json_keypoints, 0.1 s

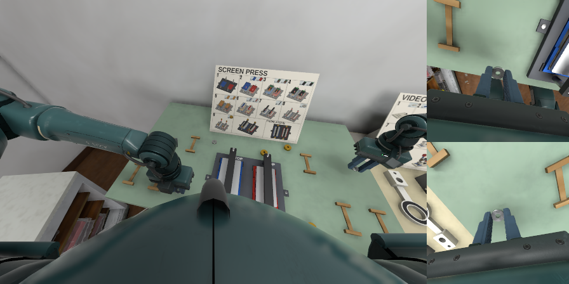R 371 -526 64, 0 0 -100, 45 89 0, 22. L 284 113 78, 0 0 -100, -21 -98 0, 22. Base. Head 0 50. Camera 106 0 524, 64 0 -77, 0 -100 0
{"right": {"points": [370.9, -526.2, 184.1, 361.8, -545.0, 64.1, 380.6, -507.9, 64.0]}, "left": {"points": [283.8, 113.5, 198.0, 279.4, 92.9, 78.1, 288.1, 133.5, 78.0]}, "base": [0.0, 0.0, 0.000], "head": [0.000, 0.873]}

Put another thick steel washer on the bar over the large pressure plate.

{"right": {"points": [379.2, -473.8, 196.1, 370.9, -489.9, 76.0, 387.4, -457.2, 76.1]}, "left": {"points": [273.8, 76.3, 223.1, 269.6, 58.2, 103.2, 277.3, 94.0, 103.1]}, "base": [0.1, -0.1, 0.000], "head": [-0.002, 0.872]}
